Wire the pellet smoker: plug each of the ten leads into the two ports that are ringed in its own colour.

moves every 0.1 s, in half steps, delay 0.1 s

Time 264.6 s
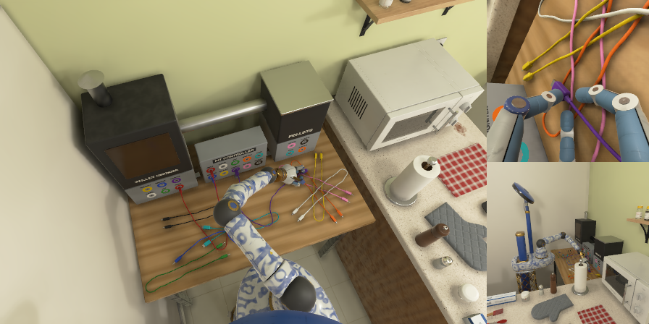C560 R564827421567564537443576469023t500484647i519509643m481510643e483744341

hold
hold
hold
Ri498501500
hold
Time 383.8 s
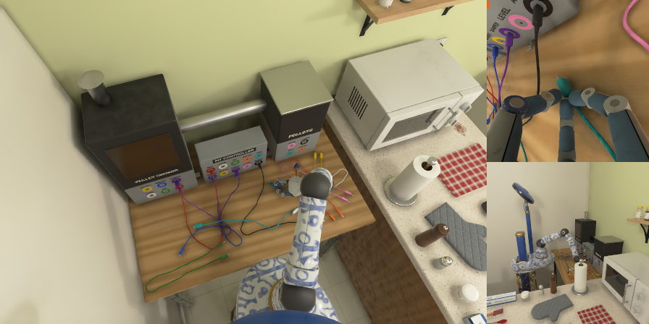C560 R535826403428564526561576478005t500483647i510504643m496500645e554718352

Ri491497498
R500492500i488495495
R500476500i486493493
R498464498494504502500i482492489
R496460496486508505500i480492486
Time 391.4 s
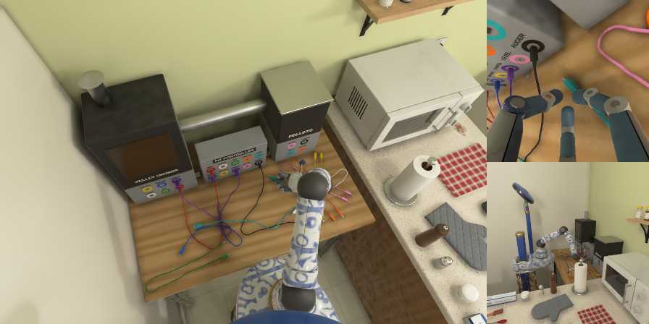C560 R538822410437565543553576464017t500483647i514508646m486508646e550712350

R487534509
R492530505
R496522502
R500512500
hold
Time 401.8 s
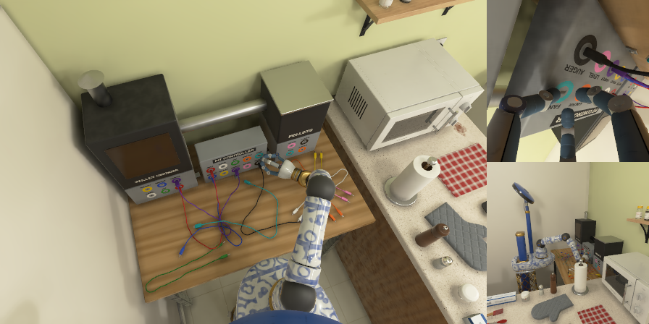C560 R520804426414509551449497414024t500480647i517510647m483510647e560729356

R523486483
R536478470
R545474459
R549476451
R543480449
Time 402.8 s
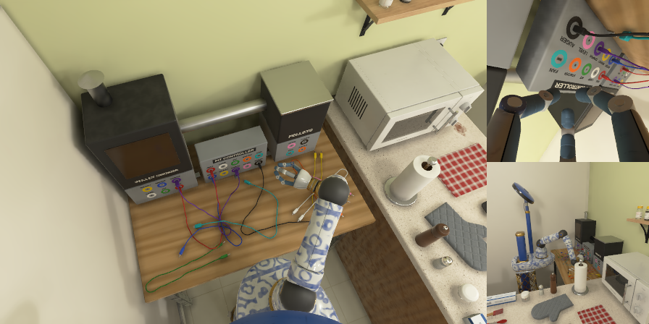C560 R535796410414509551449497414024t500480647i518510647m483510647e567718349

hold
R498498500502500494500
R498496500505500488500
R496494498507498482500
R492494497510498477500
R490492497512498471500
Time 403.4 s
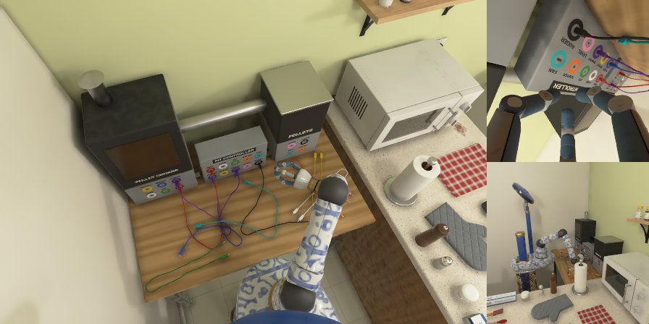C560 R534796410415513551449503414024t500480647i518510647m483510647e566716348

R490490495512498467500
R488490495512498465500
R488490497514500465500
R488488497514498465500
R486488495514498465500
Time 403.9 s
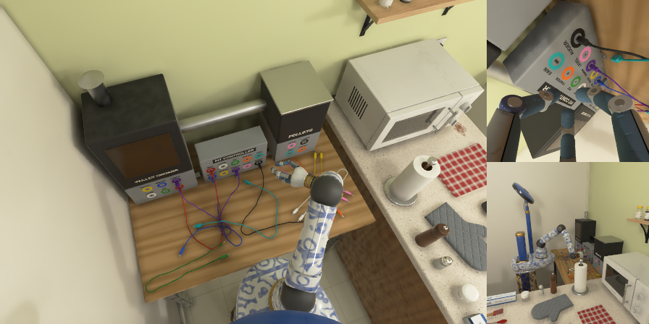C560 R532794409421532553455528415024t500480647i518510647m483510647e557704343

R486490495514498463500
R486490495514498465500
R486490495512498465500
R486490497512500465500
R484490497514500465500
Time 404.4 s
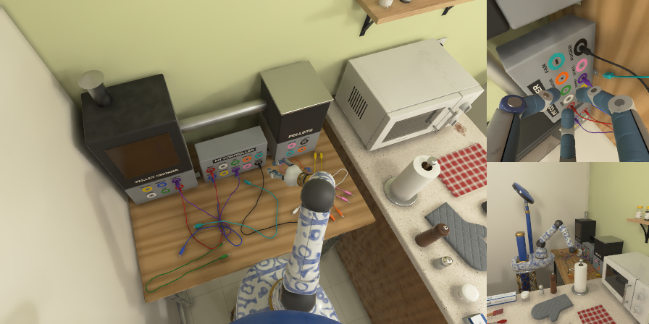C560 R529792408433549556470551420024t500480647i518510647m483510647e548693335

R484492497514498465500
R486494497514498465500
R486494499514498465500
R484494499514498465500
R484496501514498465500
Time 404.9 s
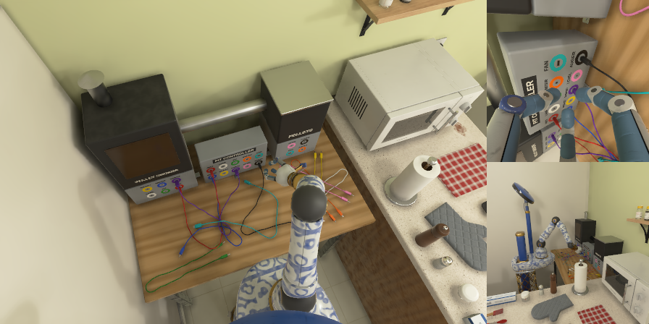C560 R525790408450560563490568428024t500480647i518510647m483510647e540686326

R484500503514500463500
R486504507512500465500
R485508509512500469500
R487512513512500473500
R487516517507500482500
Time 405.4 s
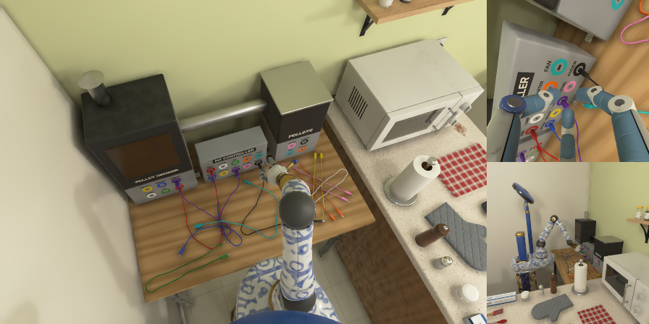C560 R522791409469564570514576437024t500480647i518510647m483510647e531683321

R489518519505500490500
R495512514
R498504504
hold
hold
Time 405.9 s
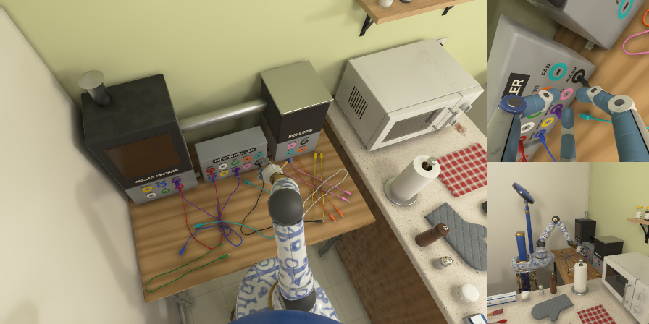C560 R520794413475564572521577439024t500480647i518510647m483510647e525686324

R497508510
R493516520
R492520526
R492520524
R492520524
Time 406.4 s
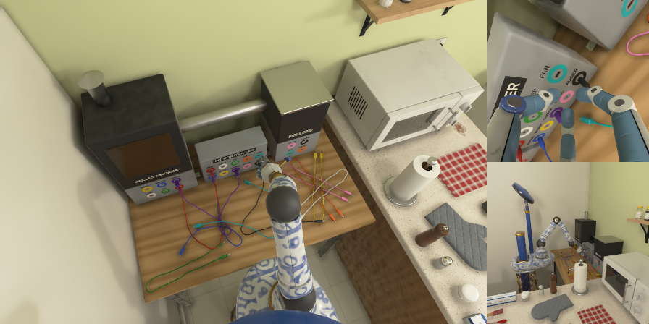C560 R519797416475564572521577440024t500480647i518510647m483510647e524689327

R493518522
R495512514
hold
hold
hold
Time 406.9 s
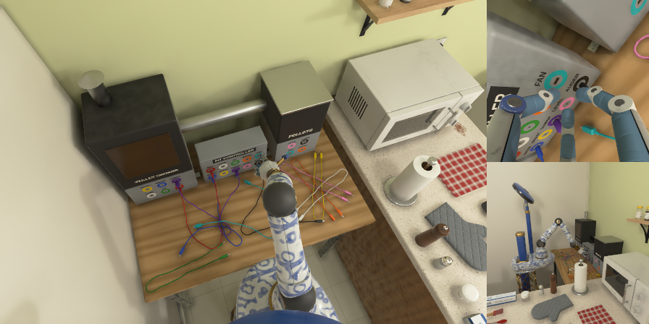C560 R517801420475564573521577440024t500480647i518510647m483510647e522693332

R500502496500494500500
R501504490500488500500
R501508484500482500500
R502510476500476500500
R502514468500470500500
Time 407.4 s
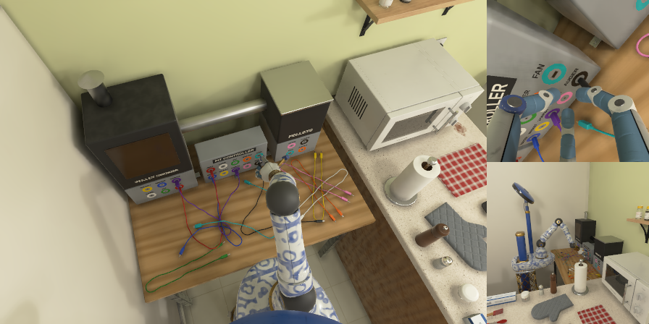C560 R517802418468564570527577442024t500480647i518510647m483510647e524693333

R502516462500466502500
R501520458498464502500
R501522456498464500500
R501524456500464500500
R503528458500464500500
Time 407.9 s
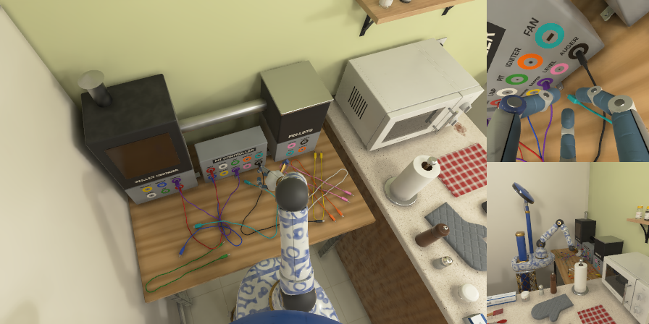C560 R517807407448564556544576453024t500480647i518510647m483510647e531695336

R498534466500468500500
R494536476500474502500
R491534489498482502500
R490530499498490500500
R492520501
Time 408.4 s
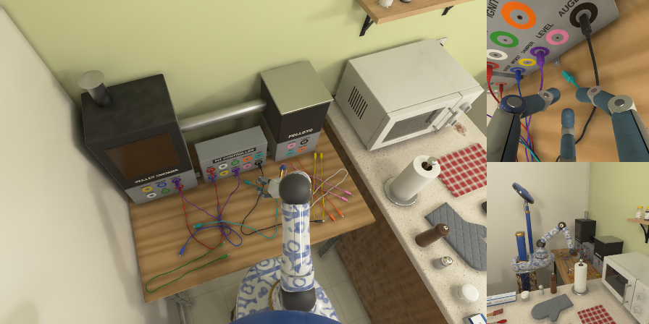C560 R515816400436564543553577464024t500480647i518510647m483510647e535702343

hold
hold
hold
R490502507t500503499i497498499m503498499
R477504515t500510496i488493494m512493494
R469508522500498500500t500503498i496498498m504498498
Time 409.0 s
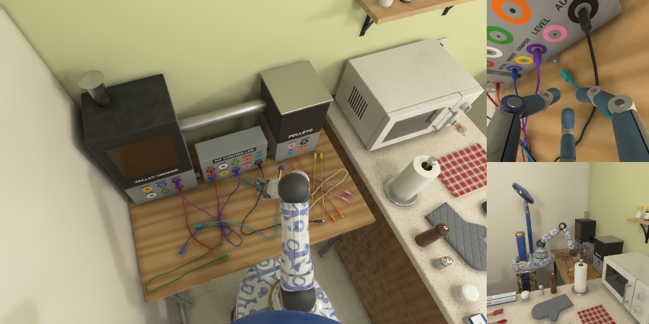C560 R514817401436564542554576464023t500481647i517510647m483510647e534704345

R466512524t500498501i502501501m498501501
R471518520502498500500i505503503
R475524516
R481528513
R488532507500500500500
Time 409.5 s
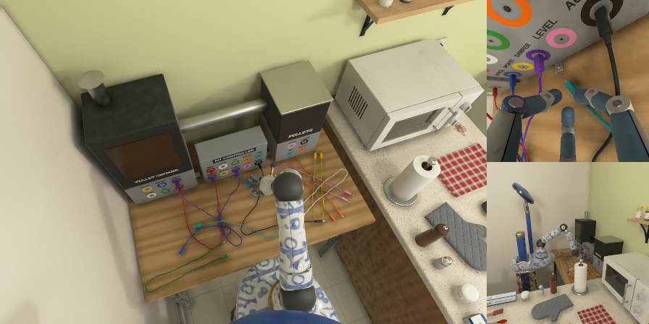C560 R506822406435564541554577466018t500483646i515508646m485508646e530709348

R494528504
R498522502
R500512500
hold
hold
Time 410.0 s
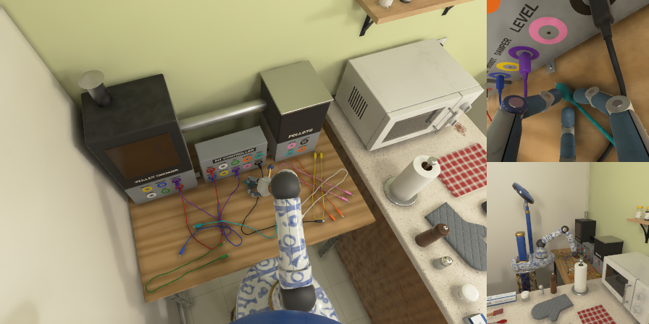C560 R504828407435564541554577466019t500482646i515508646m485508646e529714351

Ri489494498m511494498
Ri484492497m515492498
Ri487493497m514492497
R500500500i490495496m511495496
Ri486496492m515495492
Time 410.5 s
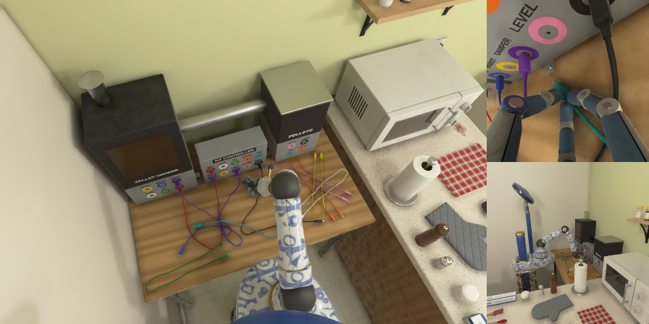C560 R504828407435564541554577466007t500482646i509502647m492502647e529714351

Ri481498489m518497489
Ri478499486m520498487
Ri476500485m520500487
Ri474501483m522502486
hold
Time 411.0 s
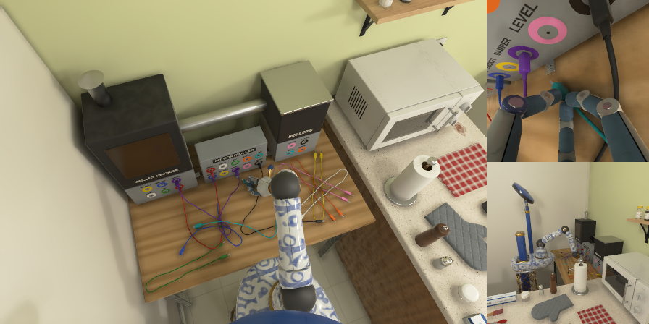C560 R504828407435564541554577466005t500483646i506502645m493502645e529714351

hold
Rt500502500i501500500m501501500
R500500500t500499500i513507502m490507501
R500498500i514508502m488508501
Ri514508502m488509502
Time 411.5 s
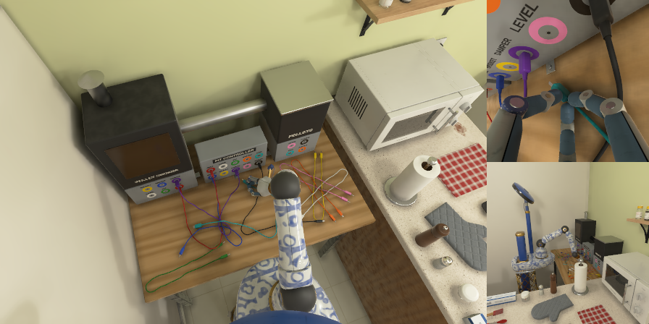C560 R504828407435564541554577466013t500483646i511507645m488506645e529714351

Ri509505501m497502501
hold
hold
R496504502500492500500i502502501m501500500
R492506503500486500500i501502502m501500500
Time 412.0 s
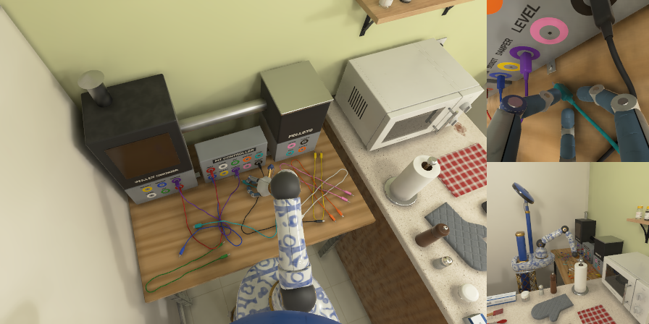C560 R504828407435564541555577466025t500482646i520510646m483510647e529714351

R492508503i500502502m501500500
R496508502498496500500i499503502
R496508500i499504502m501501501
Ri499505502
Ri499505502m500503501
Ri499506501
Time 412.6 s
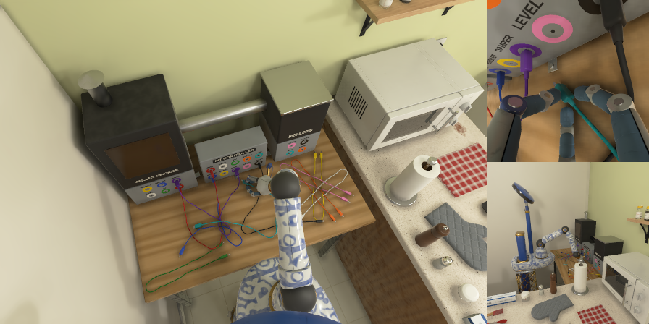C560 R503828408433564537557577469020t500482646i518507647m485507646e530715352

Rt500501500i491498500m511496499
Ri483496498m516493498
Ri485498499m513494498
Ri492503501m507498499
Ri494506501m509499497
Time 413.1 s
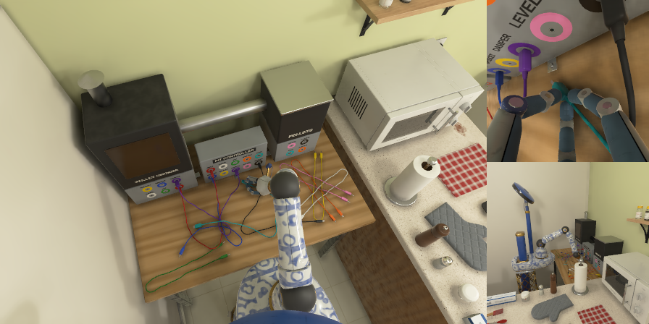C560 R503829408433564537557576469008t500482646i510503648m492502648e529716352

Ri495507500
Ri496507500
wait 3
R503504490
R507504480
R512504467
R515504457m507499497
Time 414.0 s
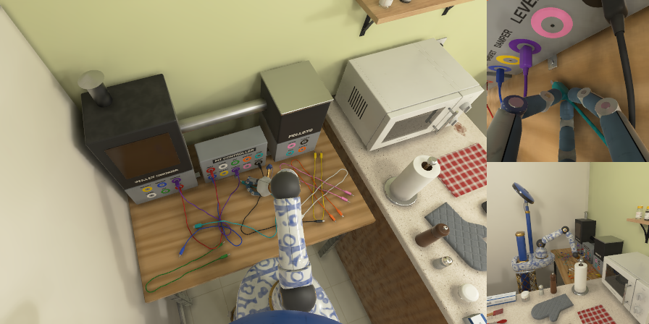C560 R503829406433564537556577469008t500483646i511502649m493502648e530715352

R517498453
R517490455
R512488465i494506499
R508490474i491500498m507499497
R503492488i489495497m506500498
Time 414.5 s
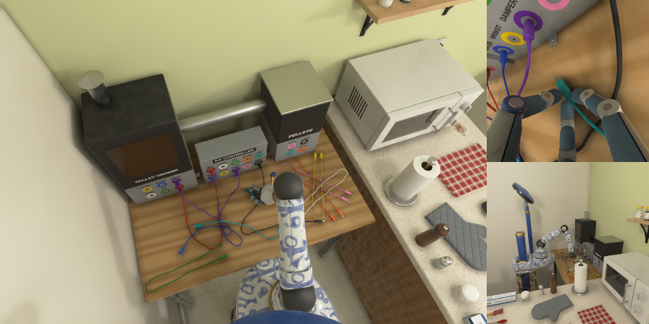C560 R507827395433564537556577469010t500483646i511508650m493503648e532711350

R502496496i487493496m505501498
Ri487493495
Ri487493495m506503498
R500498500
R500484500
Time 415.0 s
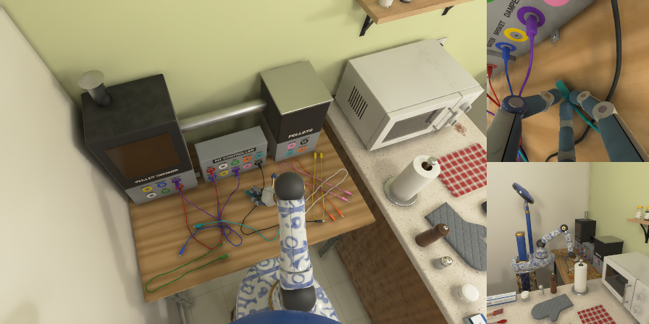C560 R508826393433564536556576469009t500483646i508506651m491502649e532710349

R500470500
R504458498492504505500
R506454496483508511500
R508458499475512514500
R510464499473514516500
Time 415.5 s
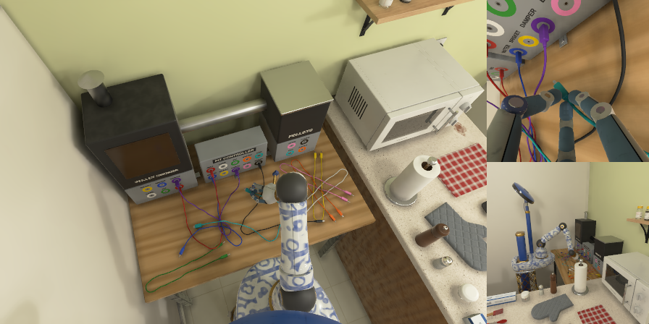C560 R508818393431564535553577463009t500483646i508505651m490503649e533704345

R510470501473516518500
R510474501473516520500
R512478501472516522500
R512482503472514522500
R512484503474514522500
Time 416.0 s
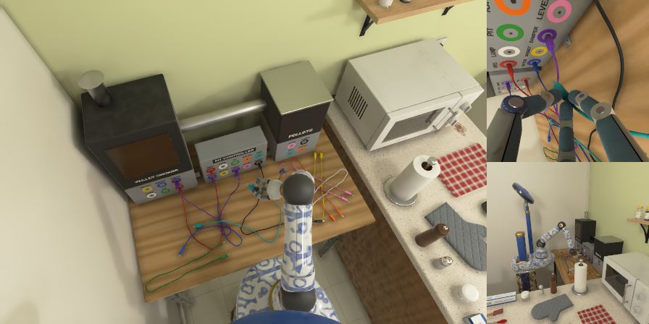C560 R511810393425560530532571438009t500483646i508505651m490503649e538701343

R510486505474516522500
R512488505474516524500
R512488507476516525500
R513490509478516525500e517518513
R511490509478516527500
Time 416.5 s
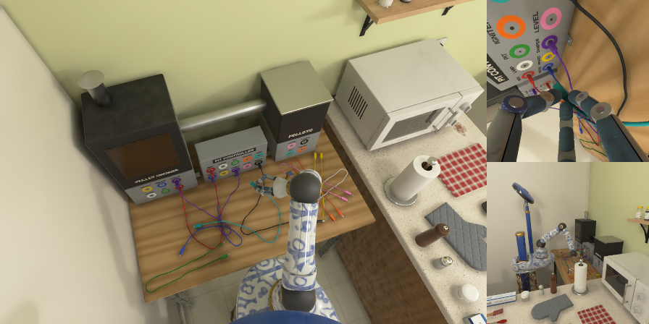C560 R514806394418550528508559419009t500483646i508505651m490503649e543704345

R511490511478516527500
R513492513480516527500
R513492515482516527500
R513494515482514529500
R513494517482514529500
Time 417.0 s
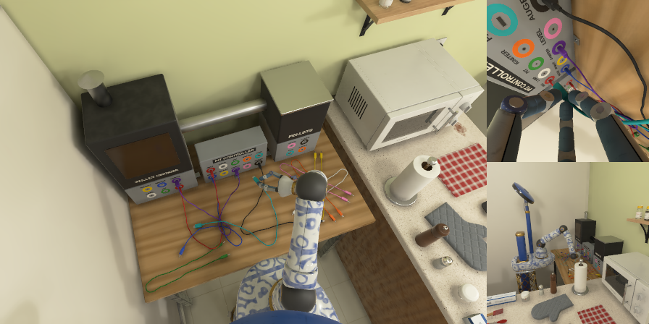C560 R517804397412535533483541410009t500483646i508505651m490503649e549710348

R515496521482516529500
R513496521484516529500
R512496525486516531500
R512500529486516531500
R510502533486516531500
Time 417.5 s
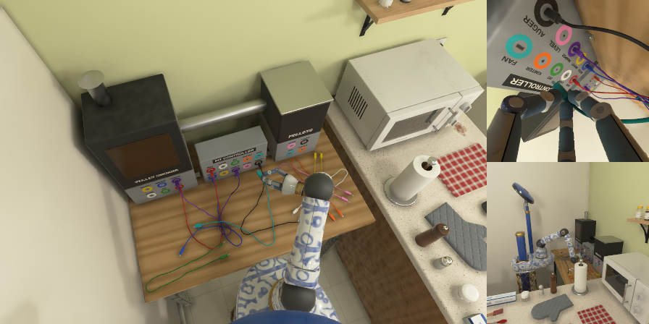C560 R520802403410516541462519409009t500483646i508505651m490503649e557718352

R508502537488516527500
R503504540490514523500
R497506540495508516500
R494508534
R495504520
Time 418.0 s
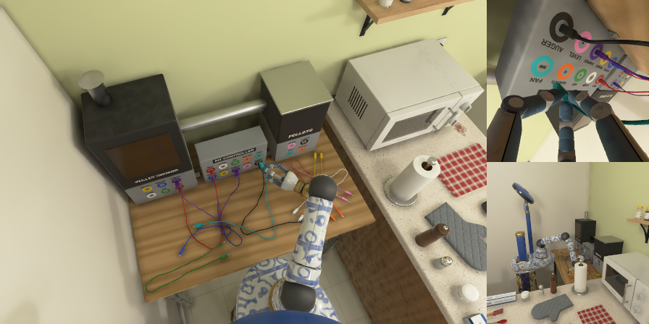C560 R521802414414500550450500414009t500483646i508505651m490503649e561728355

hold
hold
hold
R500500500501502490500
R502498502503500482500
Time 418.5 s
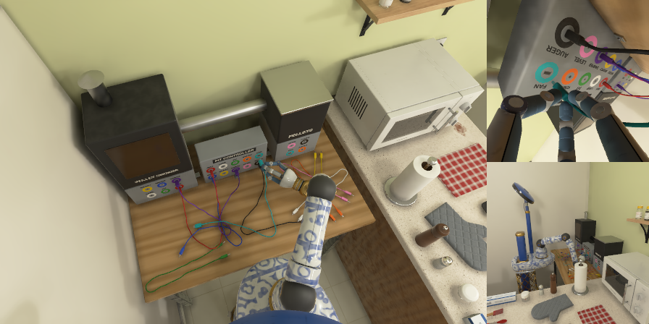C560 R521803416414500551449500414009t500483646i508505651m490503649e561729355

R502496502505500478500
R502496504505500478500
R502496504503500478500
R502496502503500478500
R502496502505500478500
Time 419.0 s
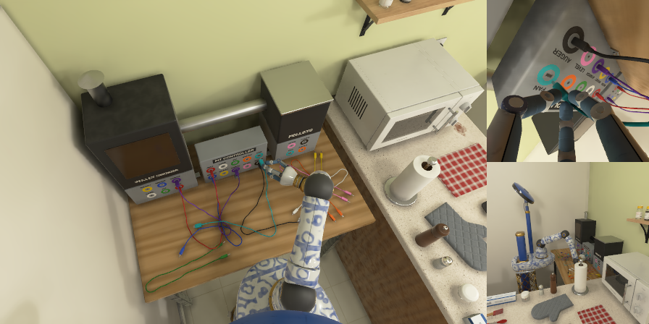C560 R521803417415515551450514414009t500483646i508505651m490503649e557722354

R504496502505500478500
R502498502503500480500
R502498502503500480500
hold
hold
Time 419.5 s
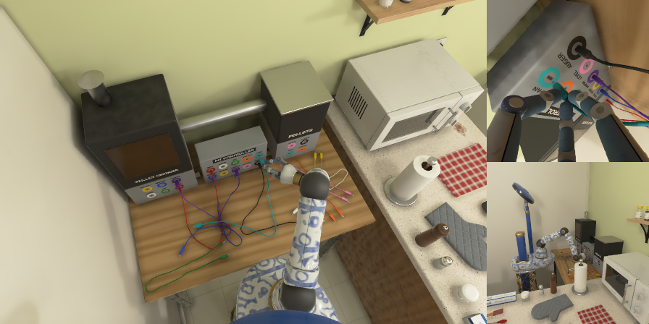C560 R522802418419528552454526415009t500483646i508505651m490503649e552715351

hold
R500498500
R500498500
hold
R502500506500500498500
R503500516500500496500
R501500518
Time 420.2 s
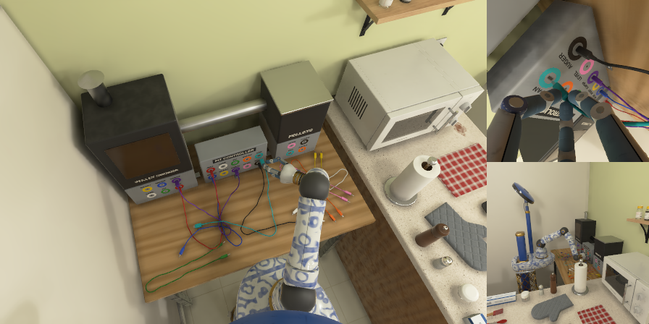C560 R522802418420529552454526415009t500483646i508505651m490503649e552714351

R495500512
R491498507
R492498503
R494498504
R492498501
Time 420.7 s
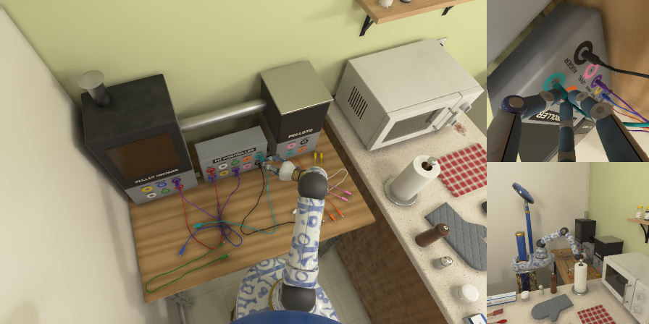C560 R521802421420530552455527415009t500483646i508505651m490503649e551715351

R492498503
R494500506
R496500506
hold
R496500504
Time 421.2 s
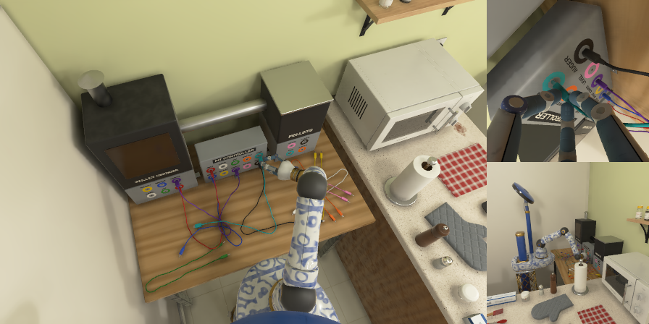C560 R520802421420530552455527415010t500483646i507507652m490505649e550715351

hold
hold
hold
R500498506
R501498508
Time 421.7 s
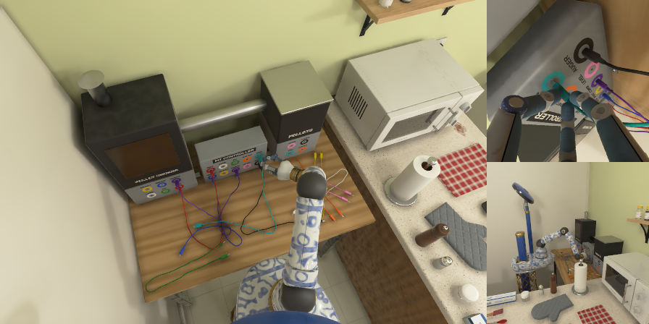C560 R519802421420530552455527415010t500483646i507507652m490506649e550715351

R503498510
R503498512
R499498514
R499500514
R497502516
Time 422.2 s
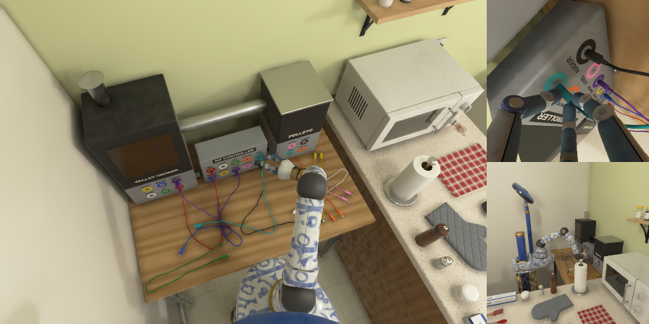C560 R520802422420530551455527415014t500482646i507512652m490509650e550715351

R499500516
R499498516
R499498518
R499496520m509493496
Rm509493496
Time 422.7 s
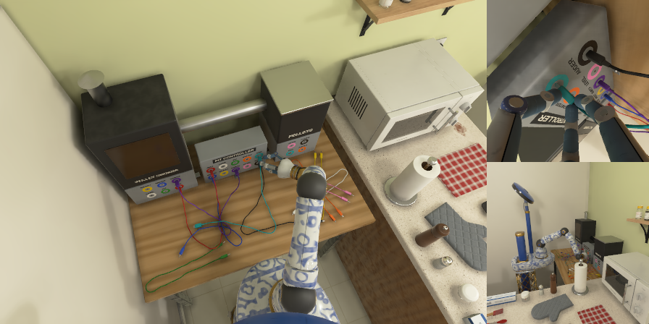C560 R519802424419530551456527414018t500482646i506516652m489513651e550716352

R501498518
hold
hold
hold
R501500510
R504502504
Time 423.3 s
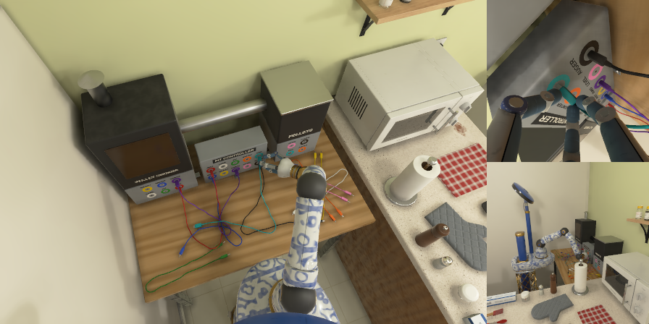C560 R520802424419530551456526414021t500482646i506518652m489515651e550716352

R506502500
R506500498
R506500504
R503500510
R501498512i490489494
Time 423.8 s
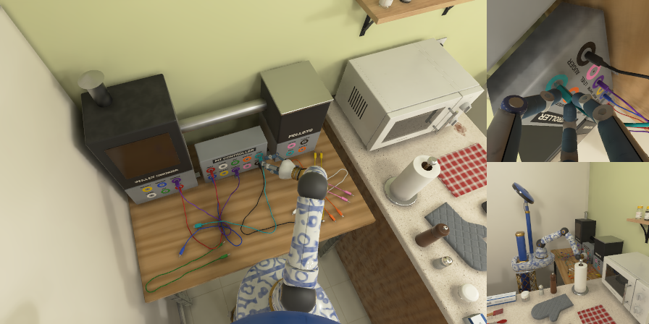C560 R521802423420530551455527415014t500482646i507511652m490509650e551715352

R499498514
R497498516
R497500518i489488494
R497500518i489487494m508493496
R497500520
